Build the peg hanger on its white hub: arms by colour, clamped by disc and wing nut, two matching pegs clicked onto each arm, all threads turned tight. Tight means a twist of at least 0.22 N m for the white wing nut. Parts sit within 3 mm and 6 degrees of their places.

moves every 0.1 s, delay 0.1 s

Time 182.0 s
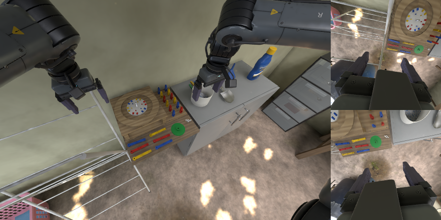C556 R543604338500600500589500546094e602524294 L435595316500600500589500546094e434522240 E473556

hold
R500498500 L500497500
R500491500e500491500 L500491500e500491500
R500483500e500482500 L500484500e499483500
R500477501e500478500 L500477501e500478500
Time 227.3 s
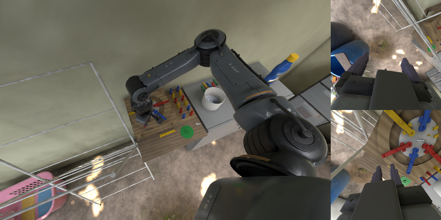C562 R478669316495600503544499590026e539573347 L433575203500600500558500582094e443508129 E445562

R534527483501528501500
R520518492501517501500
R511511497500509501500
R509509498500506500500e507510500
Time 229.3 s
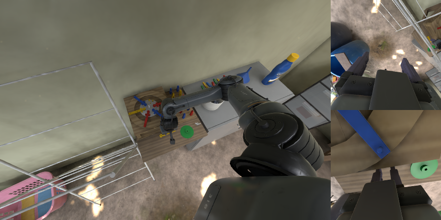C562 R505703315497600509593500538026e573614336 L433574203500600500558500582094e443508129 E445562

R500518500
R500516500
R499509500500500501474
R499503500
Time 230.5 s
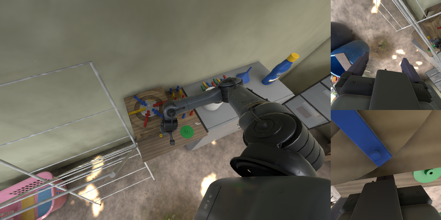C562 R505707315496599509593500538005e574616335 L433574203500600500558500582094e443508129 E445562

R502466495500496500500e497487508
R502454493500492499500e492475516
R501446494500488500500e490466519
R498449502500486500500e488459519
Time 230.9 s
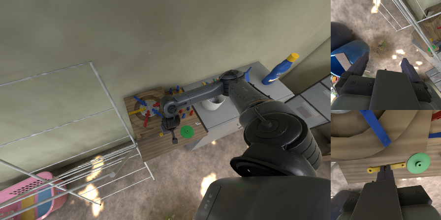C562 R506690313495599509589501546005e573609339 L433574203500600500558500582094e443508129 E445562

R496457508500487499500e489457518
R491460515500486499500e492457515
R486460527500483499500e497455512
R481461539500480499500e500456509
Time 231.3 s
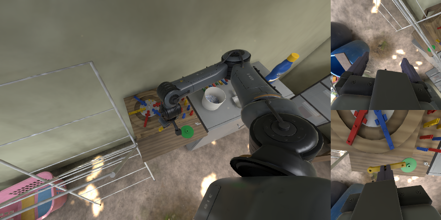C562 R503671317493599508576500564005e569591346 L433574203500600500558500582094e443508129 E445562

R477468547499478500500e499461505
R476476551500478500500e497465504
R475484554500479500500e491476502
R474492555500479500500e485490501
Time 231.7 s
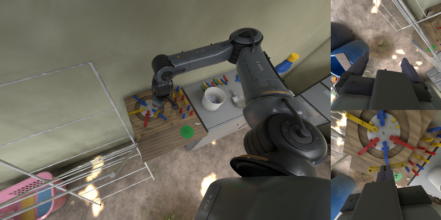C562 R493658338492600505552500585005e568573349 L433574203500600500558500582094e443507129 E445562

R474504555501480501500e479498502
R476516553501481501500e476504500
R480527545501484500500e471508499
R484535536501488500500
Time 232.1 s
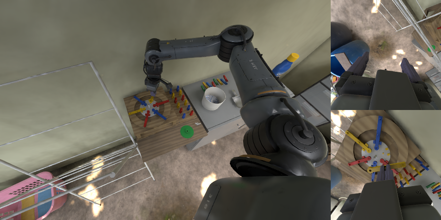C562 R482661362490600502525501597005e560571350 L433574203500600500558500582094e443508129 E445562

R490537522501492500500
R496532511501496500500
R499523504
R500513500
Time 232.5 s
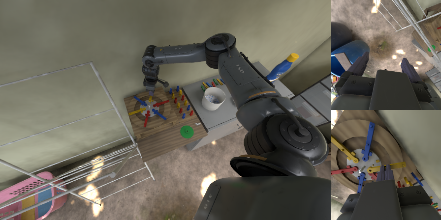C562 R478676371491600501515500599005e550577348 L433575203500600500558500582094e443508129 E445562

R500506500
hold
hold
R500500499
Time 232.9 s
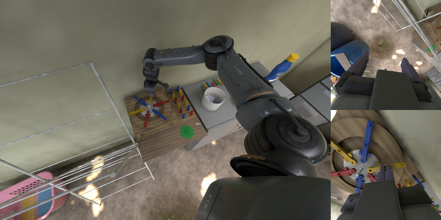C562 R478678371490600502515500599005e549579348 L433575203500600500558500582094e443508129 E445562

R500503499
R500506500
R500507500
R500507500
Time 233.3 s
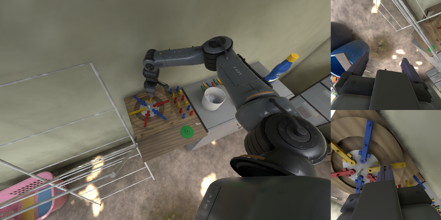C562 R478680371490600502515500599005e548580348 L433575203500600500558500582094e443508129 E445562

R500507500
R500506500
R500504500
hold
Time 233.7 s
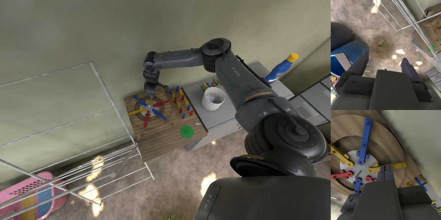C562 R478683371490600502515500599005e548581348 L433575203500600500558500582094e443508129 E445562

hold
R500501500500500500519
hold
hold
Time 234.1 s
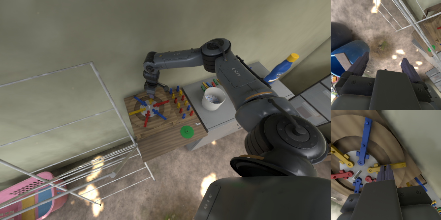C562 R478683371490600502515500599005e548581348 L433575203500600500558500582094e443508129 E445562

hold
hold
hold
R501494499
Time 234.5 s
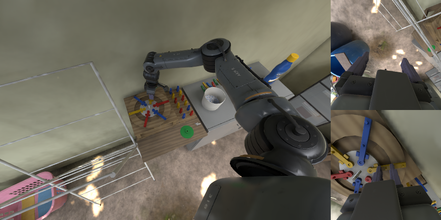C562 R478683371490600502515500599024e548582348 L433575203500600500558500582094e443508129 E445562

R502484498
R509477493500500500521
R521475482
R535482469500500499500e540488504
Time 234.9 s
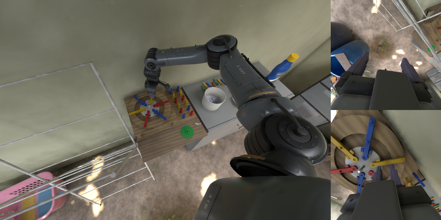C562 R481676368490600502515500599024e552579348 L433575204500600500558500582094e443508128 E445562

R545492460499500498500e545491501
R550502456499500497500
R552508455499500497500
R551513455499500497500
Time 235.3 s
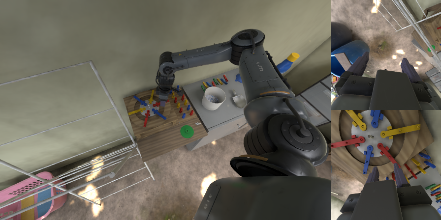C562 R501672351493600502515499599045e571574349 L433573203500600500558500582094e443508129 E445562

R550517456499500497500
R549522457499500497500
R548526458499500497500e524501492
R544531462499500497500e518504493
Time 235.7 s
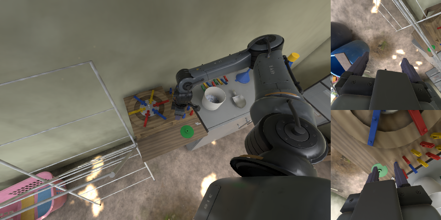C562 R523680332497600501515499599045e587576345 L433574203500600500558500582094e443508129 E445562

R536536468e511509494
R527539476499500499500
R515536487
R506528495
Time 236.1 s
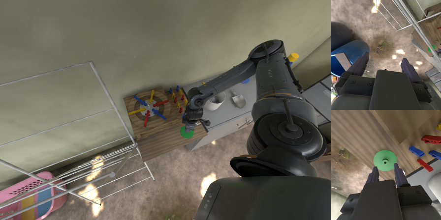C562 R537696319500600500516500599045e592580343 L433574203500600500558500582094e443508129 E445562

R502518499
R500510500
hold
hold
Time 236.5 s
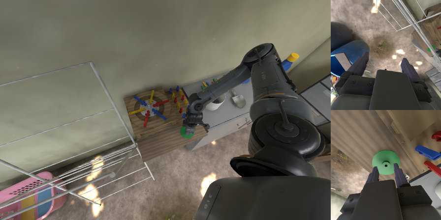C562 R538704318500600500515500599045e589584344 L433574203500600500558500582094e443508129 E445562

hold
R500510501
R500519501
R500516500
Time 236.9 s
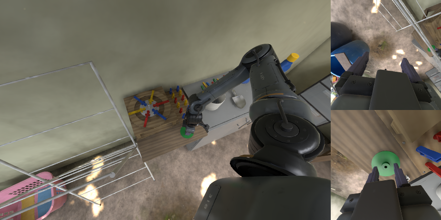C562 R538707319500600500515500599045e588585344 L433574203500600500558500582094e443508129 E445562

R501508500500500500460
R501503500500500500460
R500501500500500500460
hold
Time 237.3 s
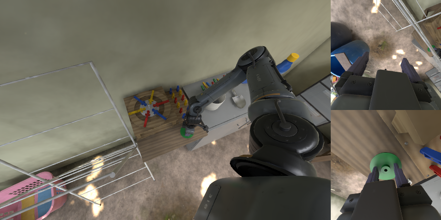C562 R538710319500600500515500599045e586587344 L433574203500600500558500582094e443508129 E445562

R500500500500500500460
hold
R500499500
R500494500
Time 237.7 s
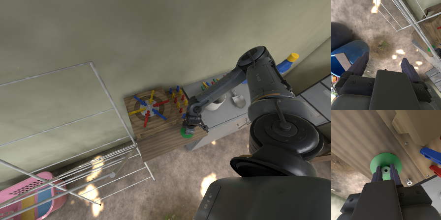C562 R538710319500600500515500599024e586587344 L433574203500600500558500582094e443508129 E445562

R500486500
R500476500
R499465499
R496453497
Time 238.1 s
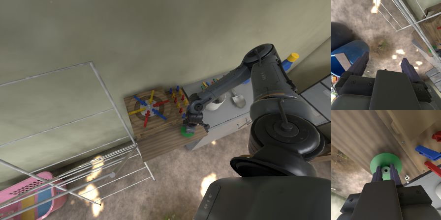C562 R538702318500600500515500599024e589584343 L433574203500600500558500582094e443508129 E445562

R490445497
R478446502
R465452508e478491509
R454464515500500499500e462493514
